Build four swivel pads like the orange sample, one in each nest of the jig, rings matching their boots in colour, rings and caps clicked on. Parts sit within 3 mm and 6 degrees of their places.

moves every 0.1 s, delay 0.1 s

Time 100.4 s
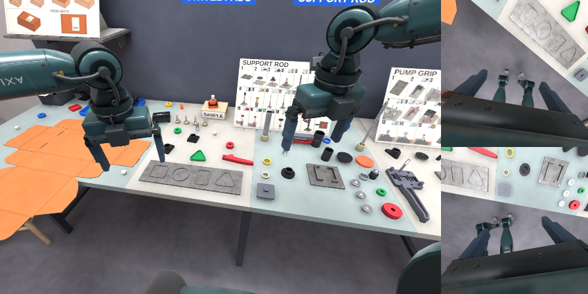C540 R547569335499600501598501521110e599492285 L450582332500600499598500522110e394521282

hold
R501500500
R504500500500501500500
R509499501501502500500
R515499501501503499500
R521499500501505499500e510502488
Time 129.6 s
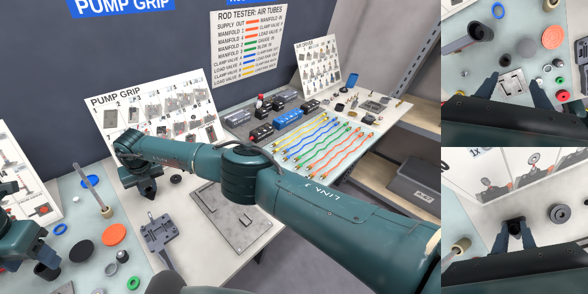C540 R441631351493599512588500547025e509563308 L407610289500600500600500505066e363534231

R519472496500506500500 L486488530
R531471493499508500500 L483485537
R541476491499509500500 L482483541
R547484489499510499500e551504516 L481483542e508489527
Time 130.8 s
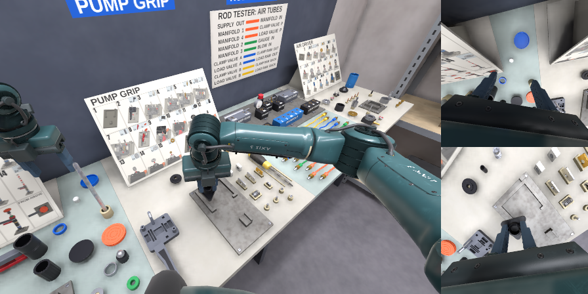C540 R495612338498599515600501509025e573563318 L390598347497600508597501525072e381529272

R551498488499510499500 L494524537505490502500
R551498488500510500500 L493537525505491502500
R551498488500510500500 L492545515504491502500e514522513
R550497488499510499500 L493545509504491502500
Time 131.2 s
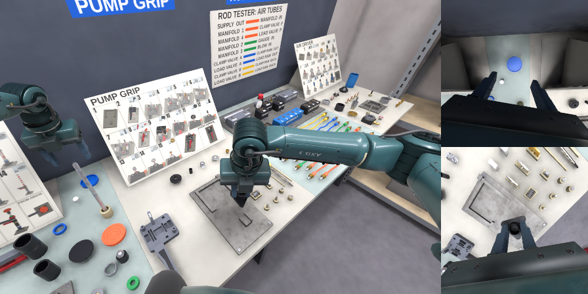C540 R518611332500599515600501493025e594561309 L388610361494599514592500539072e390538282

R550497488499510499500 L495535505503493501500
R550497487500510500500 L497523503502497501500
R549497488500509500500 L499511501502499501500
R546498489499508500500
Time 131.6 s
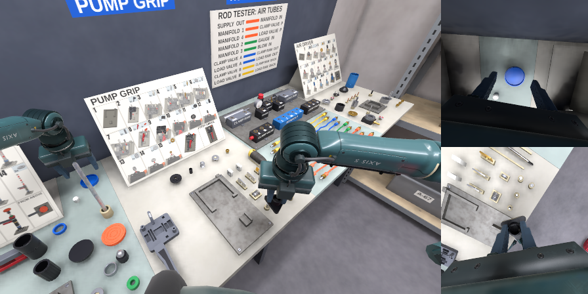C540 R540610326503599514598501478025e612554294 L386624364491598517588500547072e393544284

R534498492499506500500
R521499495500504500500
R510500498
R503500499
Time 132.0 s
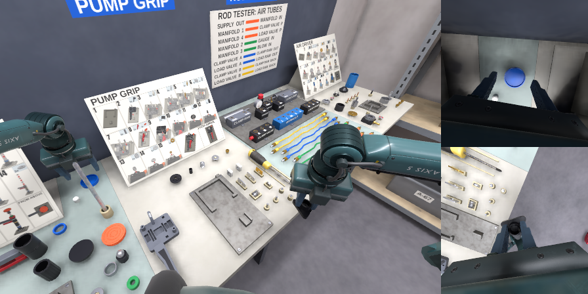C540 R553609323503599514596501471025e619550285 L386624364491598517588500547072e392544283

hold
hold
L502512500
L503523500499500499500
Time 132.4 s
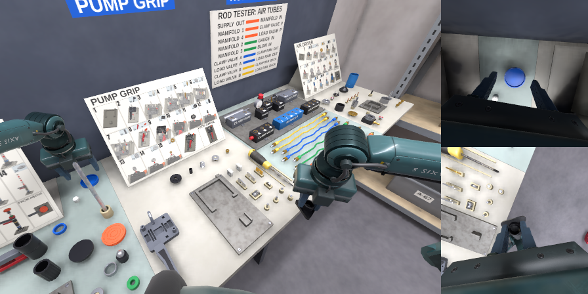C540 R553609323504599514596501471025e620550284 L386624364491598517588500547072e392544283

L502522501
L501515501
L500508500
hold
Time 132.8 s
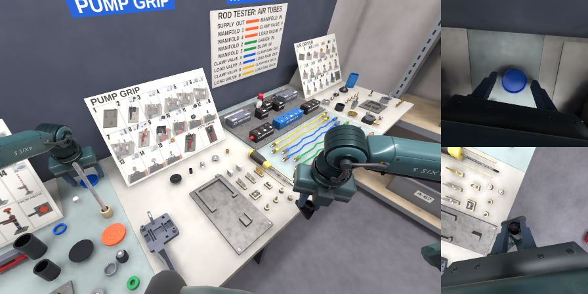C540 R553609323504599514596501471025e620550284 L387633364492598516588500547072e396550285

hold
L500500500500500500470
hold
hold
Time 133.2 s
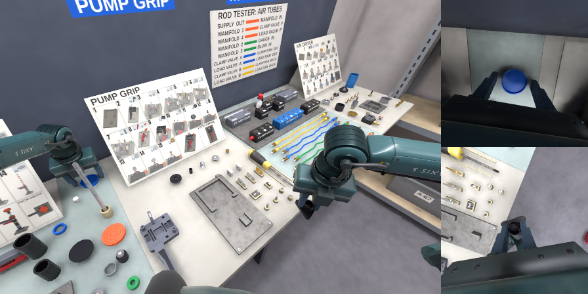C540 R553609323504599514596501471025e620550284 L387633364492598517588500547061e396551285

hold
hold
hold
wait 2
L500492499
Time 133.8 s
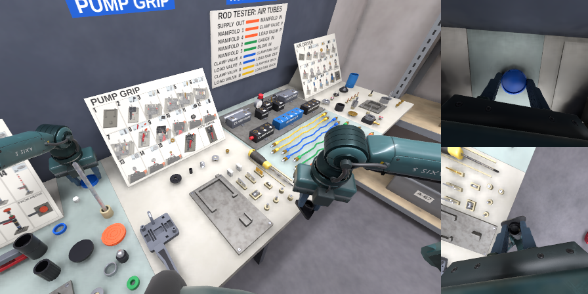C540 R553609323504599514596501471025e620550284 L387633364492598517588500547053e396551285

L501481499
L501468499
L501459498
L501453497
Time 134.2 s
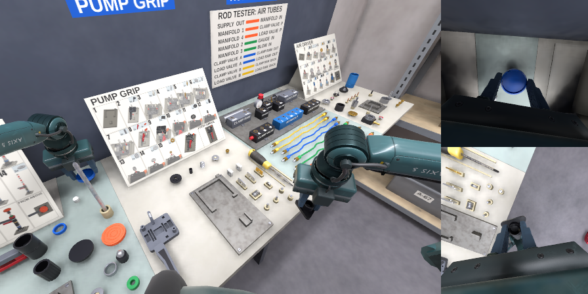C540 R553609323504599514596501471025e620550284 L387623363491598517588500547053e393545284

L501452494
L502456484
L504464473
L505476462e475476467
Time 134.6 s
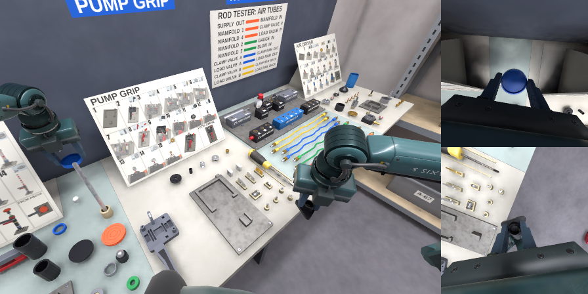C540 R553609323503599514596501471025e620550284 L388601356491598517588500547053e383530274

L506486454e474480461
L507492450
L509496450499501500500
L511502452499502500500
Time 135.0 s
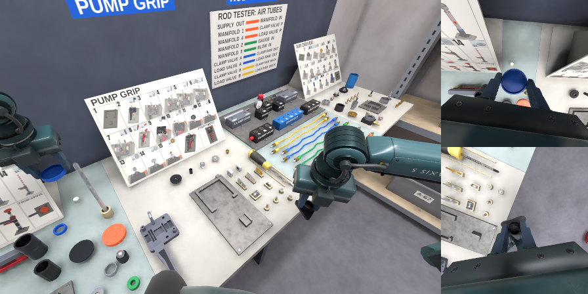C540 R553610323504599514596501471025e620550284 L391597338491598517588500547053e375525261

L513508452499502500500
L515513453500502500500
L517516454500503500500
L518517456
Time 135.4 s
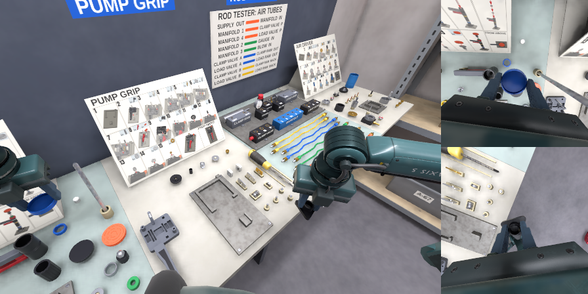C540 R553610323504599514596501471025e620550284 L398601314492598518590500543053e366528242

L517517456499502500500
L516515457499502500500
L515514460499502499500
L511511470500502499500
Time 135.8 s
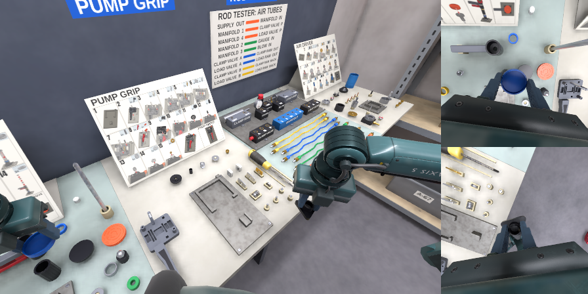C540 R553610323504599514596501471025e620550284 L404607297492598517591500541053e363532233

L507507481e499512486
L504503491
L501501497499500500500
hold
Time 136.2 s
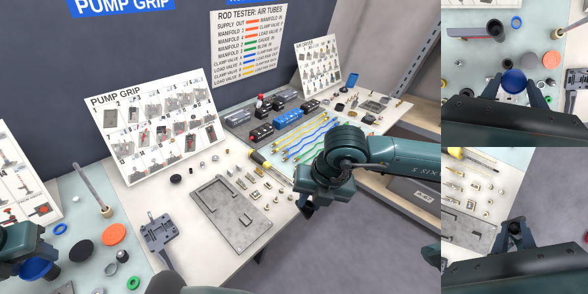C540 R553609323504599514596501471025e620550284 L407609290493598517592500539053e363537226

hold
B500501500
B498503501
B496506503
B495510504
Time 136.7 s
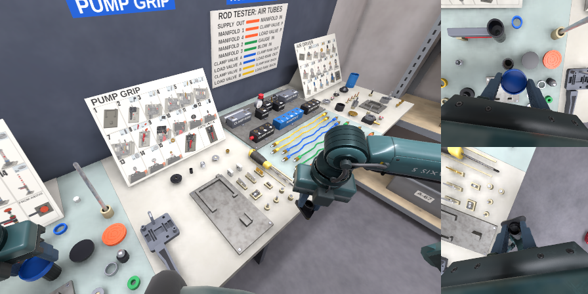C540 R553609323503599514596501471025e619550284 L406609290493598517592500539053e362537226

B494514506
B492517507
B490519508
B488522509
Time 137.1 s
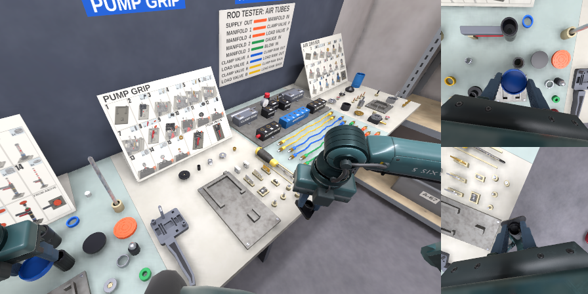C540 R553609323504599514596501471025e620550284 L407609290493598517592500539053e363537226

B487525510
B486527511
B485529513
B484531514
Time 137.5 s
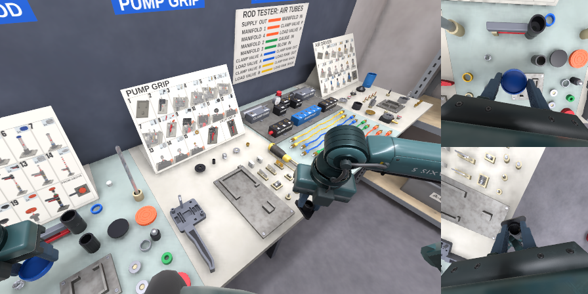C540 R553609323504599514596501471025e618550284 L407609290493598517592500539053e361537224

B483533514
B482535514
B481536515
B480537515
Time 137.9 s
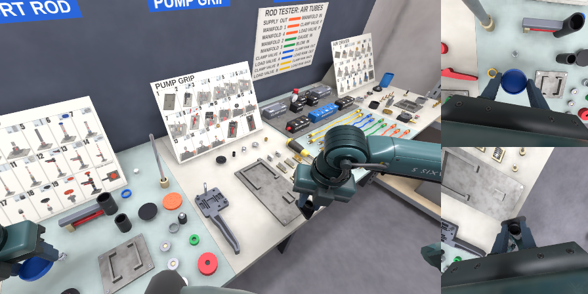C540 R553609323504599514596501471025e619550284 L406609290493598517592500539053e363537226

B480537516
B481538516
B481538516
B480537516
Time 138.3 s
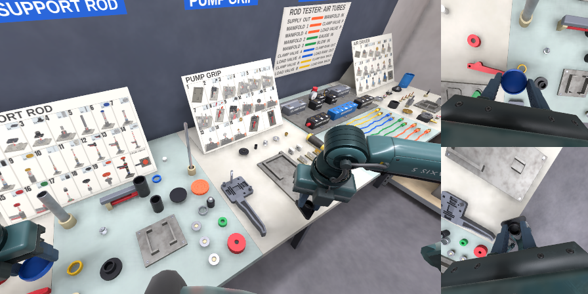C540 R553609323504599514596501471025e617550283 L406609290493598517592500539053e361537223

B480537516
B481536515
B482535514
B483534514
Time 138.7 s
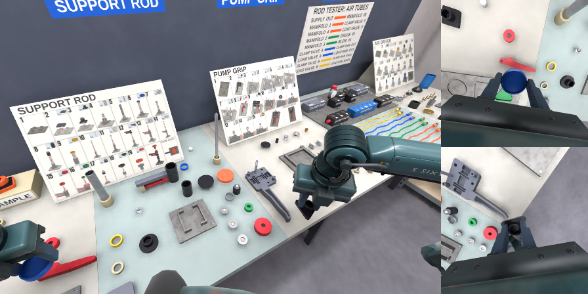C540 R553609323504599514596501471025e620550284 L407609290493598517592500539053e363537226

B484532513
B484530513
B485528512
B487525511
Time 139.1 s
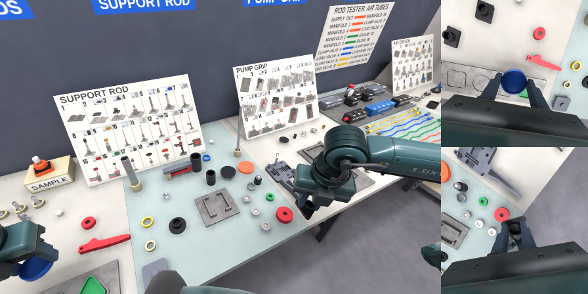C540 R553609323504599514596501471025e618550284 L407609290493598517592500539053e361537224

B489523509
B490520508
B491517507
B492514506
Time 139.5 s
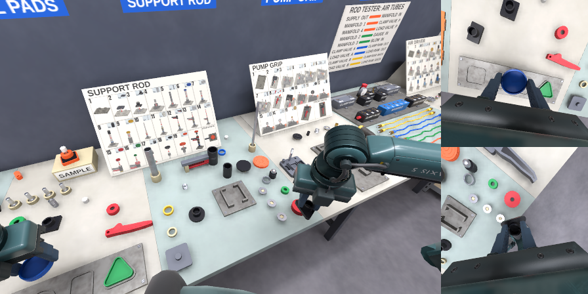C540 R553609323504599514596501471025e619550284 L407609290493598517592500539053e362537225

B494511505
B496508503
B498504502
B500502501
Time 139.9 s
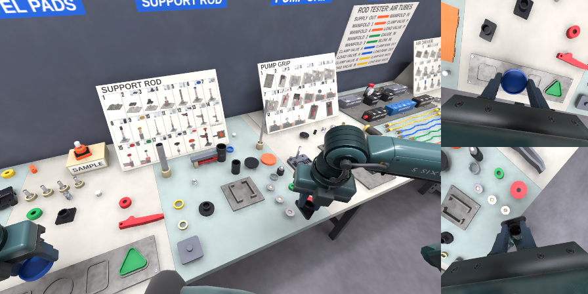C540 R553609323504599514596501471025e620550284 L407609290493598517592500539053e363537226

B502504502
B503508503
B504514505
B506519507
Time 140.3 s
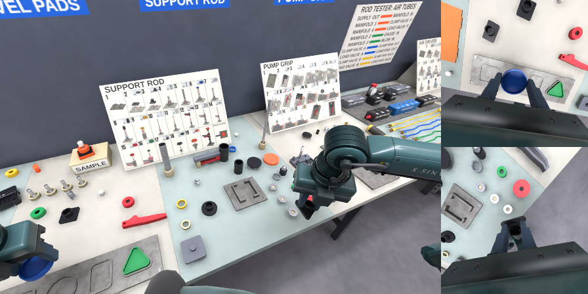C540 R553609323503599514596501471025e618550284 L406609290493598517592500539053e361537226

B508523509
B509526511
B509530512
B510532513
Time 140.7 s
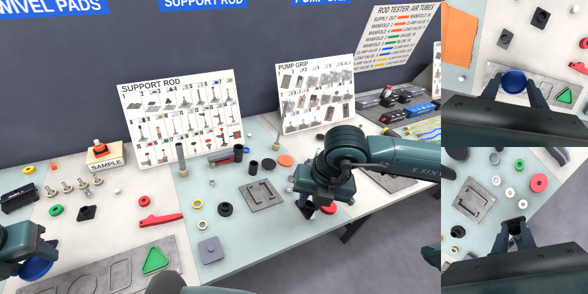C540 R553609323503599514596501471025e619550284 L406609290493598517592500539053e362537226

B511534513
B512535514
B512536514
B512536514
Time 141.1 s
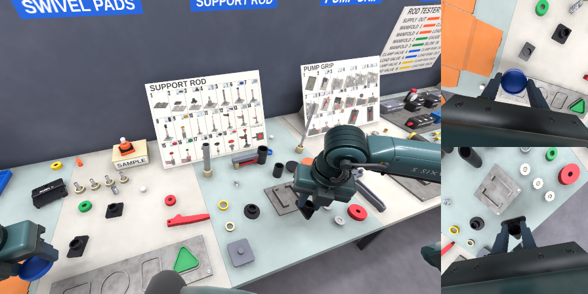C540 R553609323504599514596501471025e617550285 L406609290493598517592500539053e360537225

B511536514
B511534513
B510531512
B509528511
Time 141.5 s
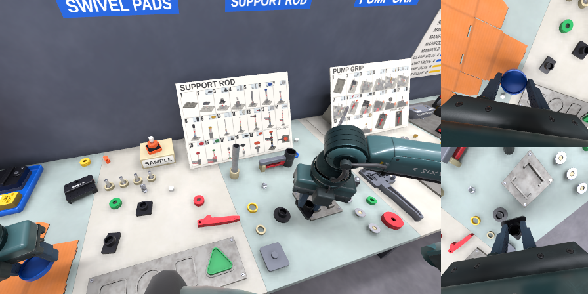C540 R553609323504599514596501471025e618550285 L407609290493598517592500539053e361537225

B508525510
B507521509
B506516507
B504511505
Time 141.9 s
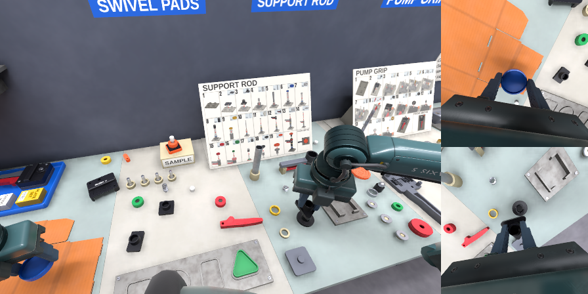C540 R553609323504599514596500471025e619550285 L407609290493598517592500539053e362537226

B502507502
hold
hold
hold
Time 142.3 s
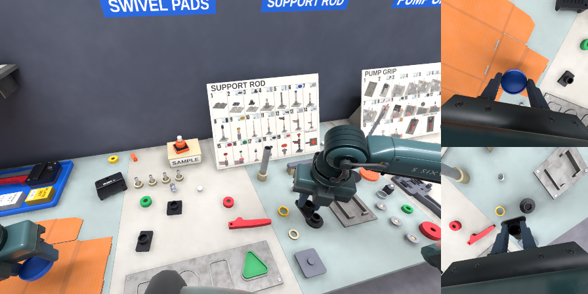C540 R553609323504599514596501471025e620550284 L407609290493598517592500539053e363537226

hold
hold
L511502502500502500500
L524504504500504500500
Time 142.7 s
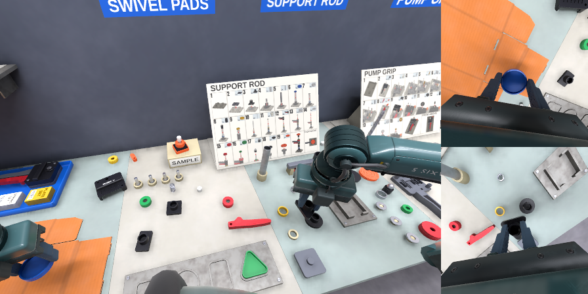C540 R553609323504599514596501471025e620550284 L407609290493598517592500539053e363536228

L535506505500506500500
L543508506500507500500
L548508506500508500500e514494555
L549508504501509500500
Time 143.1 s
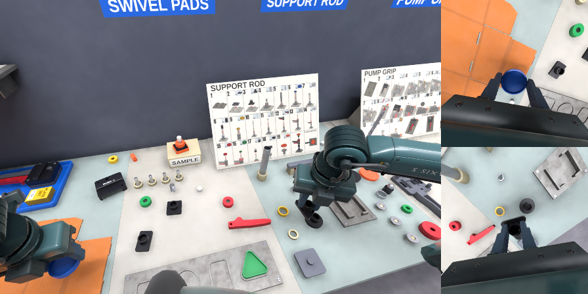C540 R553609323504599514596501471025e620550284 L424613292494598517595500530053e367534249

L549509501501509499500
L549509500500509499500
L549508499500509500500
L548508497500508500500e538509546
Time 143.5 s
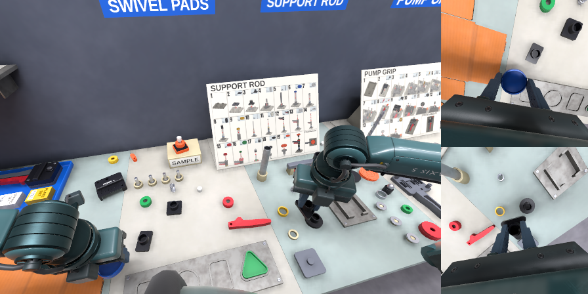C540 R553609323504599514596501471025e620550284 L445616293497598518599500516053e380537271

L548509497500508499500e539509541
L548510497500509499500
L546511497500509500500
L542512497501508500500
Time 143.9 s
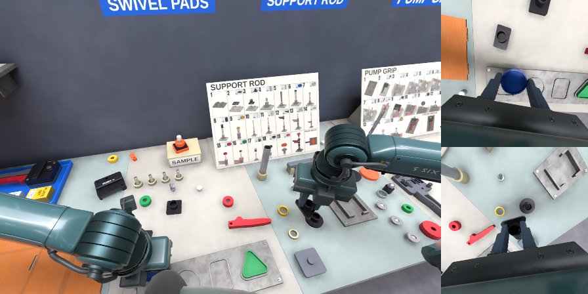C540 R553609323504599514596501471025e620549284 L467620291499598519600500504053e399541288

L532510498500506499500
L521507499500503499500
L510503499
hold
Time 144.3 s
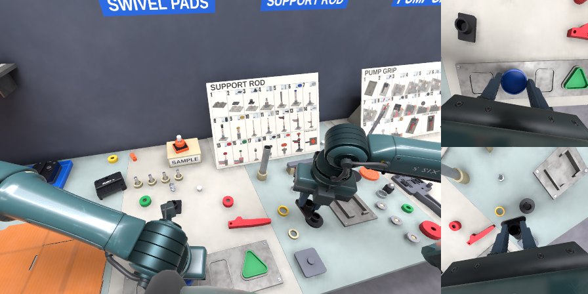C540 R553609323504599514596501471025e620549284 L479624290501598519600500496053e409545293

L500500500500501500500
hold
hold
L498504495
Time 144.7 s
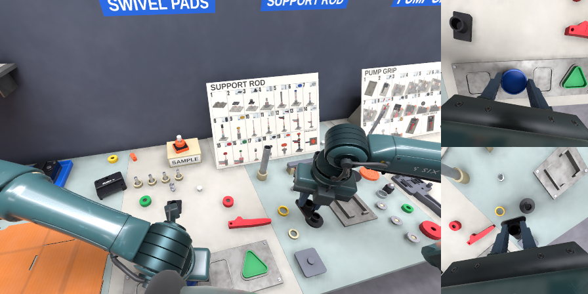C540 R553609323504599514596501471025e620549284 L479624290501598519600500496053e409545293

L497508490500499501500
L498510491
L499510496500500500500
L499509500
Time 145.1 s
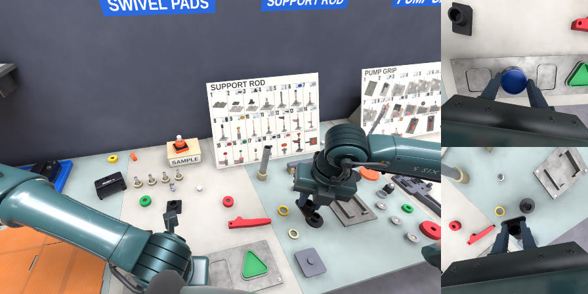C540 R553609323504599514596501471025e620549284 L479627287500598519600501496053e409549293

L499508500
L500505500
hold
hold
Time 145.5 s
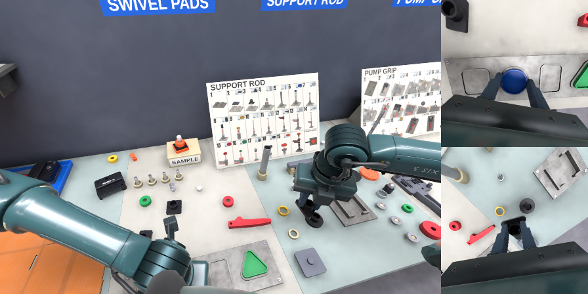C540 R553609323504599514596501471025e620549284 L478630287501598519600500496053e409550293

R490503493500505500500 L500501500500500500512
R478507485500511500500 L500499500
R470510480500515500500 L499491500
R467511477500517500500 L494482500499500500500
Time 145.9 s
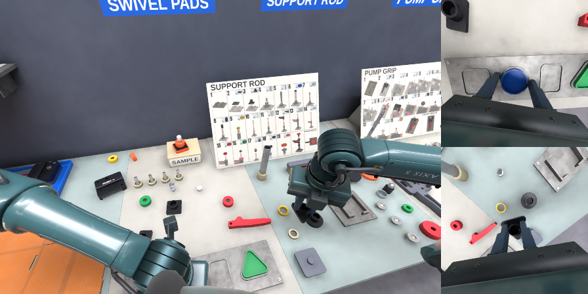C540 R547611319505599513592501460025e615554291 L478629287501598519600500496065e409549293

R466512475500518500500 L478480500498499500500
R467513474500518500500 L462481501497498500500
R468513473500518500500 L453485501496498500500
R471512473500518500500 L450489501496499500500
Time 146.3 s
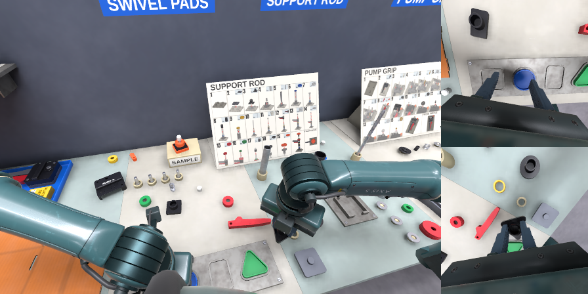C540 R534616309508599511580500440025e604563300 L469622287500599516600500498065e398542288

R477511476500515500500e470520512 L449490501496499500500e455480456
R483508482500510500500e478510509 L448490501496498501500
R491504491500505500500e488503506 L448490501496498501500
L449490501496498500500
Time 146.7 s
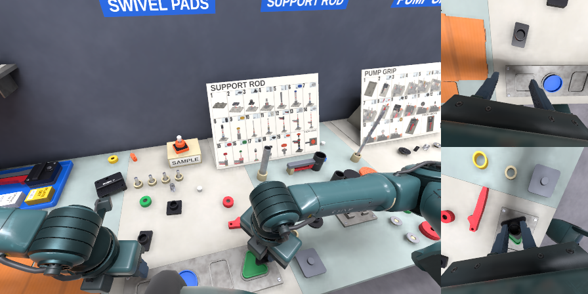C540 R523621299511599509564500423025e590573306 L444617288500600510600500500065e374533263

R500500500 L449489501496498500500
L448490501496498501500
L449491501496499501500
L453491501496499501500
